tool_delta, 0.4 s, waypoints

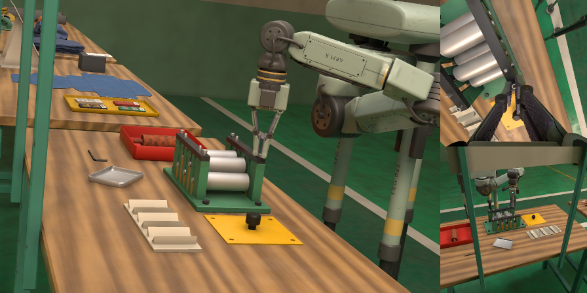R 134 341 1569, -1 100 0, 99 1 -11, 5. Base. Camera 474, 3 22 98, 99 -13 0

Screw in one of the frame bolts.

R500501501500500610502 B500500500
